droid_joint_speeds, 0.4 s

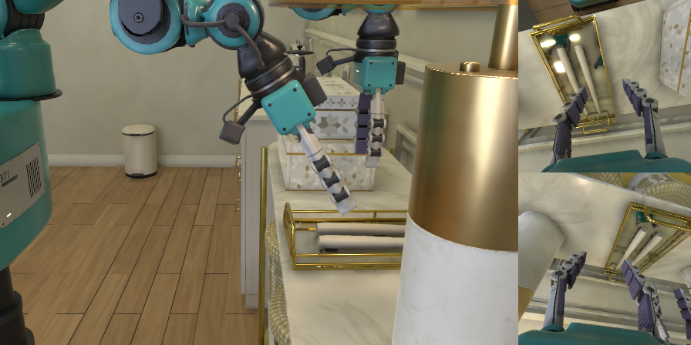R joints 3 36 153 3 58 -5, 625 -202 1006, 53 1 -85, -2 100 0, 70. L joints -15 60 116 0 90 17, 710 -9 1004, 0 0 -100, -2 100 0, 70. Torso joints 284. Camera 507 -801 1230, 2 95 -32, 100 -2 1

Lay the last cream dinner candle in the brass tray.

done
